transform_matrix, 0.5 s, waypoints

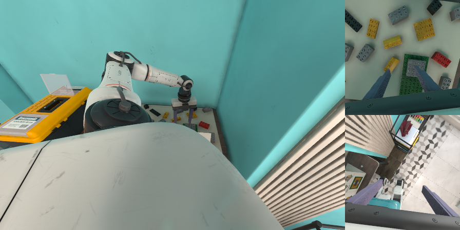R 343 -144 419, 0 0 -100, 0 -100 0, 128. L 317 611 75, 1 1 -100, 99 -13 0, 77. Base. Head 73 40. Camera 94 82 607, 22 74 -64, 96 -29 0
right matrix: 1.000 0.001 0.000 0.343 0.001 -1.000 0.002 -0.144 0.000 -0.002 -1.000 0.419; gripper: 0.128
left matrix: 0.129 0.992 0.005 0.317 0.992 -0.129 0.006 0.611 0.007 0.005 -1.000 0.075; gripper: 0.077
base: 0.000 0.000 0.000
head: 1.280 0.694

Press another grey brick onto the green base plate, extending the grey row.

left matrix: -0.408 0.913 0.001 0.223 0.913 0.408 0.003 0.681 0.002 0.002 -1.000 0.066
